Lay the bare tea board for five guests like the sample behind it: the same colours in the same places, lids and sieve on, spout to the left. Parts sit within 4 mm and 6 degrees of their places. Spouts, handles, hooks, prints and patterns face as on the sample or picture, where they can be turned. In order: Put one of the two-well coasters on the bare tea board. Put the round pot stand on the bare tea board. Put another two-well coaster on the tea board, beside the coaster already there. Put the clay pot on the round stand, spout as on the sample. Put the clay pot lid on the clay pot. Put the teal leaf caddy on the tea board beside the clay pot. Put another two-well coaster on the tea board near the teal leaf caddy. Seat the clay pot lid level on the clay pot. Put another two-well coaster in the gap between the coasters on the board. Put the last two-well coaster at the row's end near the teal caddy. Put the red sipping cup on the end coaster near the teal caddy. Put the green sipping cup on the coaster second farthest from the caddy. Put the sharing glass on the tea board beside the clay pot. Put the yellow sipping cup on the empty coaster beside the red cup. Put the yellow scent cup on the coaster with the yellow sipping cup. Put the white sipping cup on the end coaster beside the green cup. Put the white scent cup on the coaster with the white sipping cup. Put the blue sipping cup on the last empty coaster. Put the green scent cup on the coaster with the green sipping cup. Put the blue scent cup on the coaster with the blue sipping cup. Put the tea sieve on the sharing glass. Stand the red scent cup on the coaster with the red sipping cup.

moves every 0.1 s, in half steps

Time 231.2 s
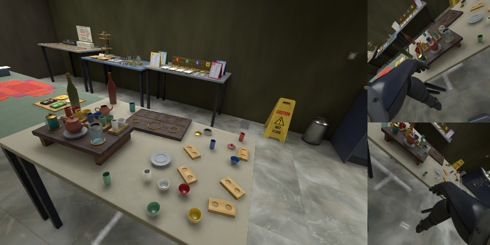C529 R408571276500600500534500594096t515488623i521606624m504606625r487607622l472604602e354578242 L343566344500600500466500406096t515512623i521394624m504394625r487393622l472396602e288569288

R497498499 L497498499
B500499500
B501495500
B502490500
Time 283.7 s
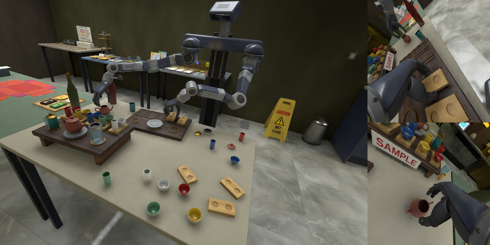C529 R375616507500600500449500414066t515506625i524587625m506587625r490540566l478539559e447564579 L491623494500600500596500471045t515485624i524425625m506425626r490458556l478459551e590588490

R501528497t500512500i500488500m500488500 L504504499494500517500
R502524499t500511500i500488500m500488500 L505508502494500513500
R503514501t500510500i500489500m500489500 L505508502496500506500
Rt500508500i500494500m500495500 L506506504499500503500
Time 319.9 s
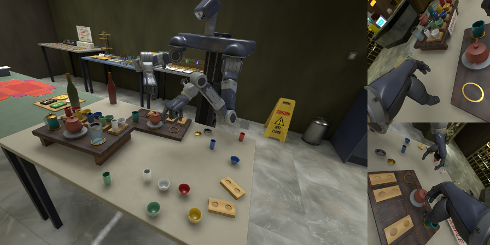C529 R463592487500600500537500407028t515525624i523568625m506568625r490540566l478539559e422565578 L495600433500600501588500547074t515498625i524409626m506409625r490460566l479461560e571603460

R578528474500476500500e496512439 L555516405497474499500
R577530476500476500500e498508441 L553518406497474499500
R577530476499476498500e502510439 L554518408500474500500
R577530476499478498500 L554516408500474500500
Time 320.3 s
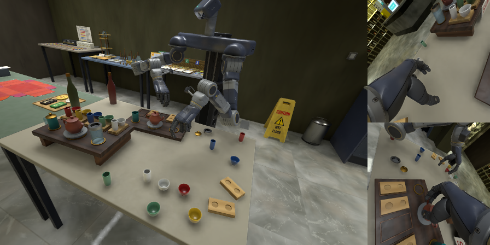C529 R477598482500600500552500415028t515525624i523568625m506568625r490540566l478539559e422568564 L505604415500600501579500562074t515498625i524409626m506409625r490460566l479461560e576603460

R574530475498478501500 L553518406498474501500
R576528474498476501500 L553518406498474501500
R577528476500476500500 L552520409497474499500e513486480
R575530477500478500500 L552518409497474499500
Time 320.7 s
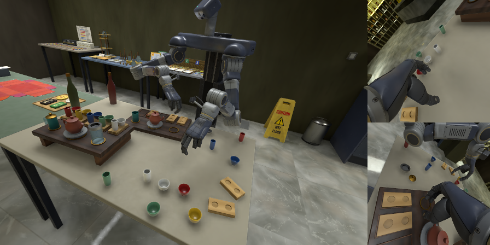C529 R496606475500600500568500427028t515525624i523568625m506568625r490540566l478539559e425571548 L519609391500600501563500578074t515498625i524409626m506409625r490460566l479461560e579601457

R575530477499478498500e525506432 L552520409500472500500
R575530477499476498500 L552522409500472500500
R575530477497476499500 L552522409498474501500
R575530477497476499500 L550522409498474501500
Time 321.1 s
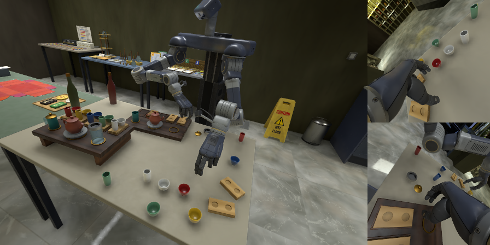C529 R513613469500600500580500440028t515525624i523568625m506568625r490540566l478539559e432573533 L530614369500600501546499589074t515498625i524409626m506409625r490460566l479461560e580597451

R573530478500478500500 L551526411497474499500
R569528479500480500500 L549528412497474499500
R559526481497482499500 L544530420498476501500
R548524485497484499500e535502463 L536530432498480501500
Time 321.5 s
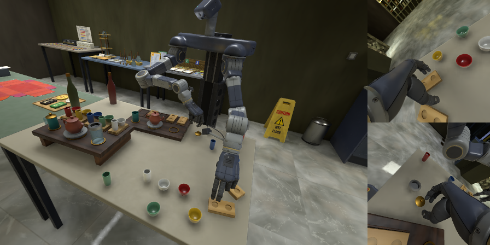C529 R528620464500600500589500454028t515525624i523568625m506568625r490540566l478539559e442575520 L542621350499600501528499596074t515498625i524409626m506409625r490460566l479461560e579590444

R535520491500488500500 L525530454497486499500
R522518496500494500500 L514528475497490499500
R511510500 L503516492
hold
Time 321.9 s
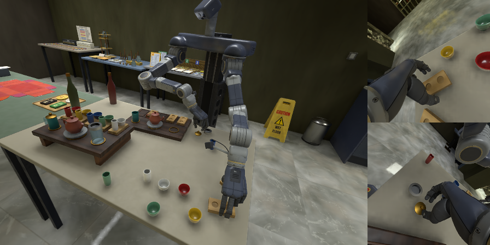C529 R534624462500600501591500459028t515525624i523568625m506568625r490540566l478539559e447575516 L546627342500600501520499598074t515498625i524409626m506409625r490460566l479461560e577587441

hold
L499498503
hold
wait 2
L498496505
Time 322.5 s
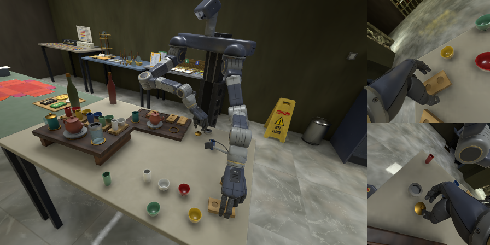C529 R534624462500600500591500459028t515525624i523568625m506568625r490540566l478539559e447575516 L546627342500600500520500598074t515498625i524409626m506409625r490460566l479461560e577587441

R498500505
L498496505
hold
hold
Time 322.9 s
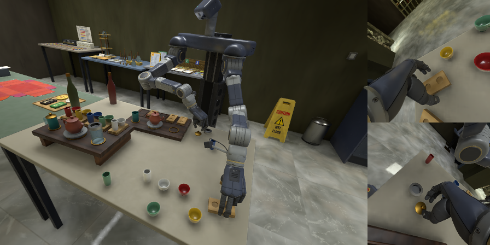C529 R534624462500600500591500459028t515525624i523568625m506568625r490540566l478539559e446575517 L545627343500600500520500598074t515498625i524409626m506409625r490460566l479461560e577587441

hold
R498516501t500505500i500497500m500496500 L500512500498500501500t500494500i500506500m500507501
R498532501 L500526500496500501500t500489500i500511500m500512501
R500530500t500505500i500497500m500496500 L501526502t500489500i500511500m500512500
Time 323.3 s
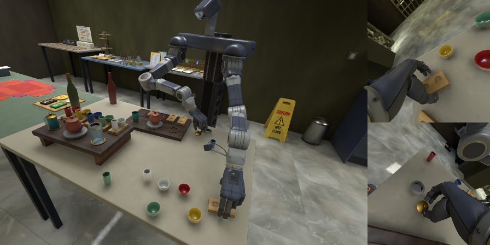C529 R533628462500600501591500459020t515529624i523565625m506564625r490540566l478539559e447577517 L545631342499600499520501598058t515490625i524418626m506418626r490460566l479461560e577588442

R500518500t500504500i500496500m500496500 L501516502t500489500i500511500m500511500e503498501
Rt500504500m500496500 L499506503t500491500i500505500m500506500e504496499
Rt500504500i500496500m500496500 Lt500502500i500501500m500501500
Rt500504500i500496500m500496500 Lt500497499i500502499m500502499r500500499l500500499
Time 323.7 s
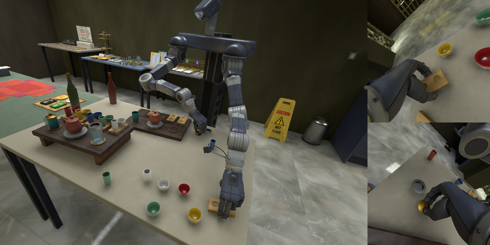C529 R534630462500600500591500459011t515534624i523561625m506559625r490540566l478539559e448578518 L545632342499600499520502598049t515487625i524423626m506423626r490460566l479461560e578588442

Rt500504500i500496500m500496500 Lt500491499i499505499m500505498r500500497l501500497
Rt500504500i500496500m500496500 Lt501486498i499506499m500506498
Rt500505500i500496500m500495500 Lr500500497l501499497
Rt500501500i500501500m501500500 Lt501485498i500508499m500508499r500500497
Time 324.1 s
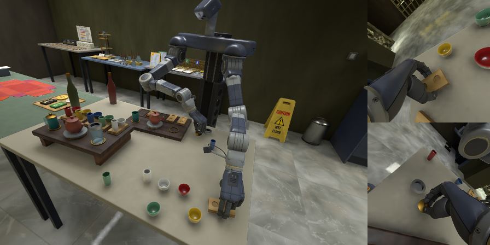C529 R534630462500600500591500459005t515536625i524557626m506556626r490540566l478539559e448578518 L545632342499600499520501598046t515485624i523424625m506424625r491460562l479460556e578588442

Rt500506498i500498499m500498499 Ll500500498
Rt501512495i499496498m500496497r500500497l501501498 Lr500500497l500500498
Rt501510496 Li499508499l500500498
Rt501509497i499495498m500494497r500500497l501501497 Lr499499497l500499498
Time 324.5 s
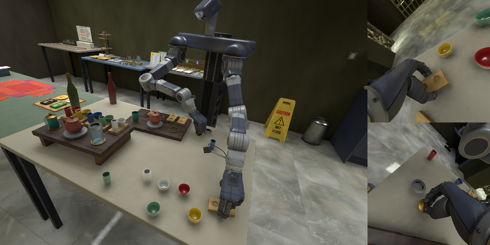C529 R534630462500600500591500459004t515538624i524558625m506556625r490540563l479540557e448578518 L545632342499600499520502598045t515485624i524425625m507425626r491460559l479460554e578588442

Ri499494498r500500497
Rt501510497r500500497l500500498
R499494503m499495498r500500497l500500498 L500494504r500499499l500499498
R500480504r500500497l500500498 L495472510500504500500
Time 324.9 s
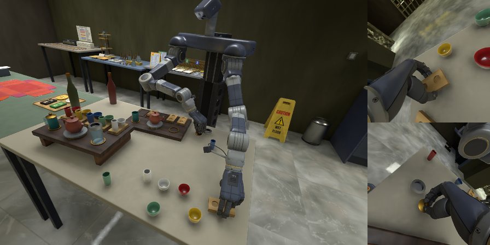C529 R533629462500600500591500459003t515538624i524557625m506556625r490540560l479540554e447578518 L545632342499600499520501598045t515485624i524425625m507425626r490459557l478459552e578588442

R496464506498502501500t501511497l500501498 L492448523502508499500
R481450512498508501500t501511496r500501498l500501498e475478508 L480440549502516499500r500499499
R463444521500514500500t501512496m500494497l500501498e463476521 L467442573502522499500
R448450527500518500500t501513495i498493498m500493497r499501498e456484537 L461448586502526499500
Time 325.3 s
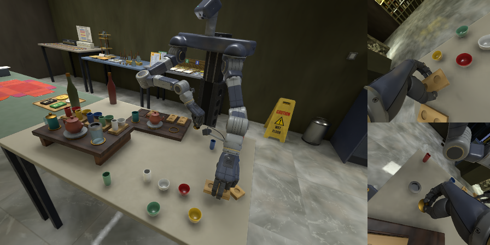C529 R528618465500600500588500452003t515539624i524558625m506556625r490541557l478541552e442574520 L540619354499600500533500594045t515485624i524425625m507425626r490458556l478458551e580591445

R439458530500518500500r499501499l500501499e454490548 L459456592500528500500
R436466534500518500500e455494556 L458462594500528500500
R434472535500518500500r500502499e458494562 L458466596502526499500
R432478535500518500500e460496567 L458468596502526499500
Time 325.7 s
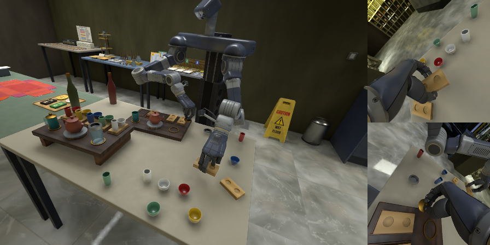C529 R515612471500600499581499442003t515539624i523558625m506555625r490542556l478542551e432573532 L532612372500600499549501587045t515485624i524425625m507425626r490458556l478458551e581598453

R430482536500518500500e466496571 L456470597500528500500
R430482536503518501500 L456470597500528500500
R430484536503518501500 L456472597502528499500
R428486537500518500500 L455474597503528501500
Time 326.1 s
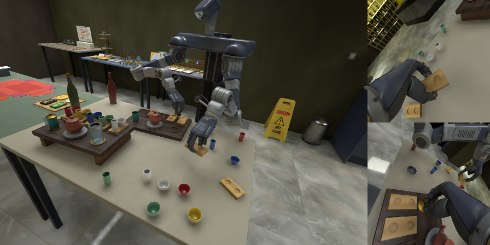C529 R497608479500600500571500429003t515539624i523558625m506555625r490543556l478542551e426572549 L521605395500600499568501573045t515485624i524425625m507425626r490458556l478458551e580602458

R428488537500518500500 L456474597503526501500
R430490536501518502500e489490582 L456474597502526499500
R430490536501518502500e494488582 L456476597502528499500e493502503
R430490536500516500500e500492582 L456478597500528500500e491502499
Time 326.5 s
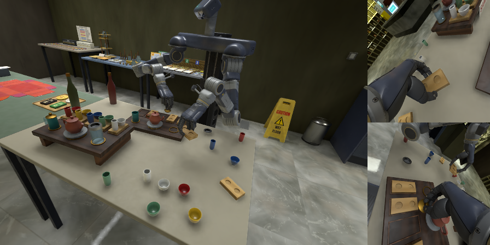C529 R481606487500600499560499420003t515539624i523558625m506555625r490543556l478542551e424571569 L511600417500600500582500557045t515485624i524425625m507425626r490458556l478458551e578603461

R430492536500518500500e508494581 L458478596500526500500e484502498
R430492536500518500500e513492577 L458478596502526499500e480498497
R430492534503518501500 L458480596502526499500e476496494
R430492534501518502500 L458484596501526502500e476496492
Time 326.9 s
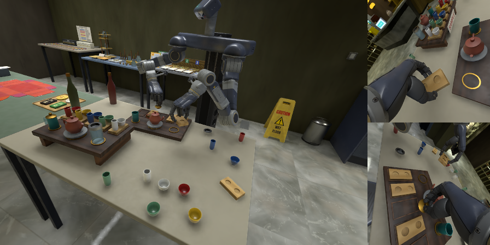C529 R467604494500600500550500413003t515539624i523558625m506555625r490543556l478542551e426569587 L503596435500600500591500542045t515485624i524425625m507425626r490458556l478458551e574603460

R430492534500518500500 L458486596501526502500
R430492536500518500500 L458488596500526500500
R430492536500518500500 L456492597500528500500
R430490536500518500500 L456496597502528499500
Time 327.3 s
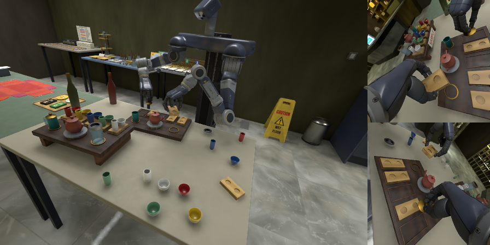C529 R449602503500600499536499407003t515539624i523558625m506555625r490543556l478542551e433569600 L491594459500600499598500520045t515485624i524425625m507425626r490458556l478458551e567602459

R430490534501518502500e520488539 L458500596503526501500
R431492533501518502500e518486534 L460508595501526502500
R431492533500518500500e518490529 L460516595500526500500
R436492534502516499500 L461528593500526500500
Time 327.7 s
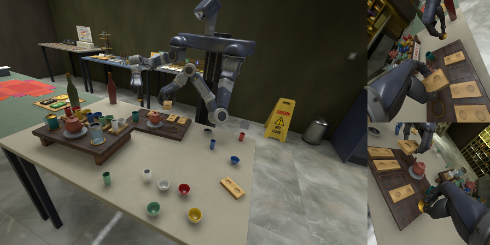C529 R433601510500600499523499403003t515539624i523558625m506555625r490543556l478542551e437567609 L482597481501600500600499500045t515485624i524425625m507425626r490458556l478458551e557601459

R443492529501514502500 L463540587501526502500
R454494525501510502500 L468556577503526501500
R464494518500508500500 L474570564501526502500
R480496510 L483576543501524502500
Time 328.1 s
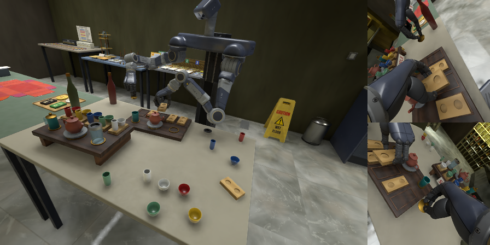C529 R423600515500600499515499401003t515539624i523558625m506555625r490543556l478542551e440566612 L474610497500600500598500480045t515485624i524425625m507425626r490458556l478458551e556604465

R497498503 L491574527501520502500e534518527
L496562512501514502500
L501546504501508502500
L503524501500504500500m499508497r500499500
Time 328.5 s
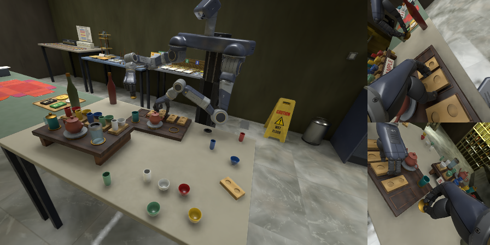C529 R423600515500600499515499401003t515539624i523558625m506555625r490543556l478542551e440566612 L473622499500600500596500471045t515485624i524425625m507425626r490458556l478458551e563608471

R503498501
hold
hold
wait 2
R504498499 L504500499
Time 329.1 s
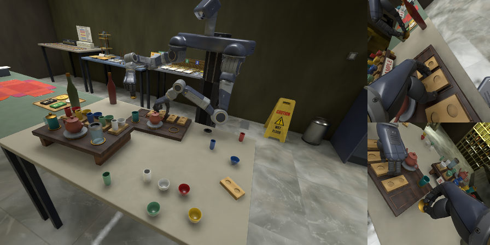C529 R423600516500600499515499401003t515539624i523558625m506555625r490543556l478542551e440566612 L473623499500600500595500470045t515485624i524425625m506425625r490457556l478458551e563608471

R506498498 L506500498
hold
L504498499
hold
hold
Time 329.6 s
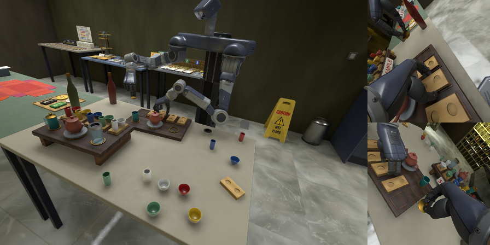C529 R423600515500600499515499401003t515539624i523558625m506555625r490543556l478542551e440566612 L474623499500600500596500470045t515485624i524425625m506425625r490457556l478458551e564608471

L502504499501502508500
L502506499501502513500
L504506499500500511500
L504508500498500507500
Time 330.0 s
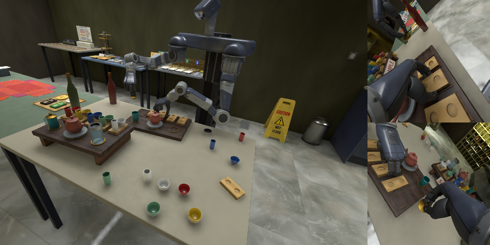C529 R423600515500600499515499401003t515539624i523558625m506555625r490543556l478542551e440566612 L473624499495600501595505470045t515485624i524425625m506425625r490457556l478458551e568610476

L506506504
L508504503499500498500
L504504500502500493500
L500504500503500490500
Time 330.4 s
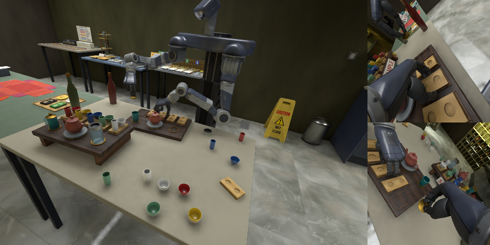C529 R423600515500600499515499401003t515539624i523558625m506555625r490543556l478542551e440566612 L474626499495600501595505470045t515485624i524425625m506425625r490457556l478458551e569611477

L499504498502500493500
Rt501512496 L499502498500500496500
L499500498
hold
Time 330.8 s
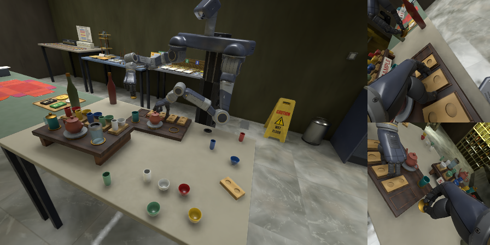C529 R423600515500600499515499401003t515538624i523557625m506555625r490543556l478542551e440566612 L473626499499600501595501470045t515485624i524425625m506425625r490457556l478458551e566609474

hold
R508498486 Lt500489499i500505500m500506499
R512500470 Lt500496500i500502500m500502500
R517502455501502502500 Lt500501500i500499500m500499500
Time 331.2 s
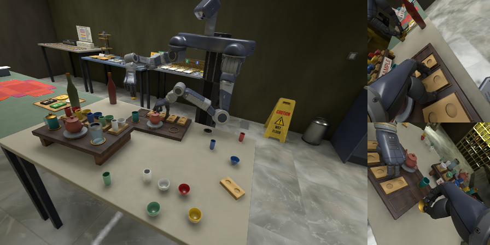C529 R424600513500600499515499401003t515538624i523557625m506555625r490543556l478542551e438566610 L473626499499600501595501470046t515486624i524425626m506425625r490457556l478458551e566609474

R520504447e467492459 L503494501t500502500i500498500m500498500
R522504440500502500500e463488456 L503470501500498500500t500503500i500497500m500497500
R521504438500504500500e465496449 L505442496499496498500t500504500i500496500m500496500
R523504437e469502443 L515422479497490499500t500510500i500487500m500488500r500502503l500502504
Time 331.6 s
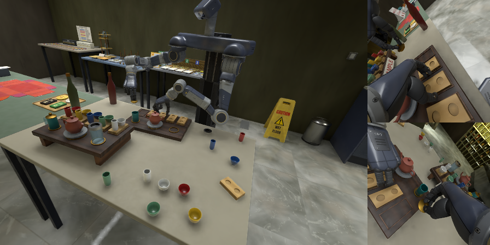C529 R428601499500600500513500401003t515538624i523557625m506555625r490543556l478542551e430565600 L474620498500600501596501471053t515489625i524421626m506421625r490457556l478458551e562608470

R523506437498502501500e473500442 L529414459500486500500i500487500m500488500r500503504l500501503
R522506440498502501500 L543426440500484500500m500491500r500502506l501502506
R522506446 L552446426499484498500
R519506456500502500500 L558464417500484500500l500500503
